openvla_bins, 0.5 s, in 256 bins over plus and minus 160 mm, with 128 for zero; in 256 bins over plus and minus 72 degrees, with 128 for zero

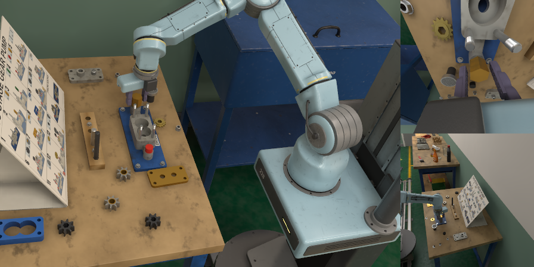R -167 -105 1514, -18 69 70, -84 26 -47, 38. Camera 1071, 17 -70 -69

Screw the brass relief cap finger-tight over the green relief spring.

119 125 129 140 79 79 134
